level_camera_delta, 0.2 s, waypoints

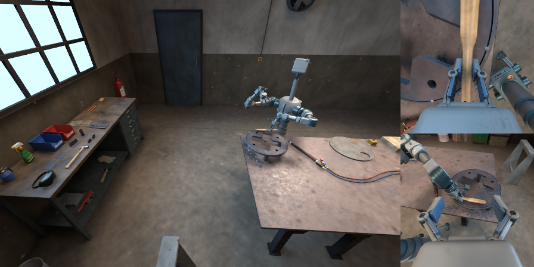R 799 893 1847, 9 38 -92, -99 -6 -13, 96. L 857 1184 1661, -37 92 -11, 6 15 99, 19. Base. Camera 1333, 0 60 80, 100 0 0

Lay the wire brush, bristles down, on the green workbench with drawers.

R500500500500500500500 L502476497500500500481
